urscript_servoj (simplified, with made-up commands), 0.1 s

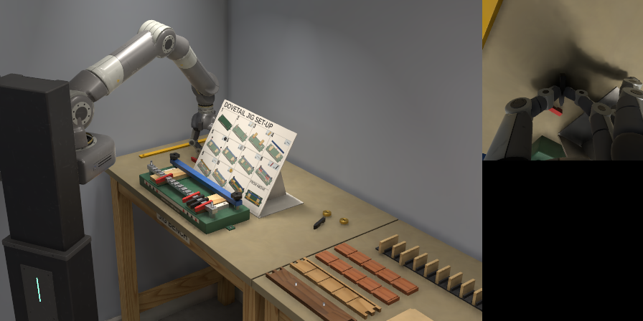R joints 18 63 12 72 -30 55 69, 718 -128 25, 0 0 -100, 8 -100 0, 3, tips 0 -15 175, 30 113 167, 0 11 177, -30 110 169. Torso joints 880. Base. Camera -1443 -1157 1053, 85 35 -40, 38 -92 0
servoj([0.3190, 1.1062, 0.2147, 1.2486, -0.5182, 0.9540, 1.1983])
rq_move(250)
set_thumb([0.000, -0.015, 0.175])
set_index([0.030, 0.113, 0.167])
set_middle([0.000, 0.011, 0.177])
set_ring([-0.030, 0.110, 0.169])
set_torso([0.880])
set_base([0.000, 0.000, 0.0000])

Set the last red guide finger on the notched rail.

servoj([0.3172, 1.0894, 0.2139, 1.2563, -0.5173, 0.9638, 1.1952])
rq_move(255)
set_thumb([0.000, 0.007, 0.164])
set_index([0.030, 0.109, 0.170])
set_middle([0.000, -0.024, 0.156])
set_ring([-0.030, 0.109, 0.169])
set_base([0.000, 0.000, 0.0004])
